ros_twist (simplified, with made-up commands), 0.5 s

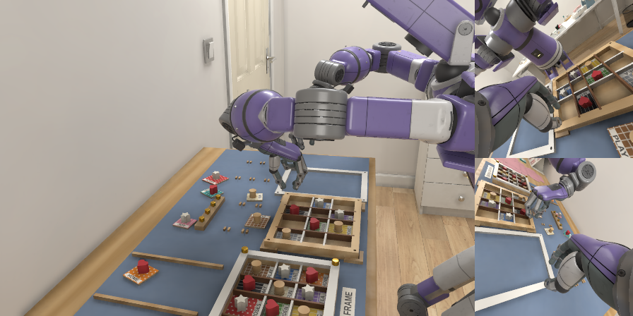R 451 -134 106, -1 -1 -100, 64 77 -1, 30, tips 15 24 124, 24 70 126, 7 69 125, -10 40 66. L 462 92 73, -9 -13 -99, 97 21 -11, 15, tips 14 -31 124, 24 -62 126, 6 -62 125, -10 -40 66. Base. Camera 289 1052 531, 29 -89 -37, -96 -29 -5

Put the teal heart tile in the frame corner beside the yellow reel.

right_twist: {linear: {x: 0.000, y: 0.000, z: 0.000}, angular: {x: 0.00, y: 0.00, z: 0.00}}
right_gripper: {position: 0.030}
right_thumb: {thumb_x: 0.000, thumb_y: 0.000, thumb_z: 0.000}
right_index: {index_x: 0.000, index_y: 0.000, index_z: 0.000}
right_middle: {middle_x: 0.000, middle_y: 0.000, middle_z: 0.000}
right_ring: {ring_x: 0.000, ring_y: 0.000, ring_z: 0.000}
left_twist: {linear: {x: 0.140, y: -0.012, z: 0.000}, angular: {x: 0.10, y: -0.02, z: 1.47}}
left_gripper: {position: 0.015}
left_thumb: {thumb_x: 0.000, thumb_y: 0.000, thumb_z: 0.000}
left_index: {index_x: 0.000, index_y: 0.000, index_z: 0.000}
left_middle: {middle_x: 0.000, middle_y: 0.000, middle_z: 0.000}
left_ring: {ring_x: 0.000, ring_y: 0.000, ring_z: 0.000}
cmd_vel: {linear: {x: 0.000, y: 0.000}, angular: {z: 0.000}}
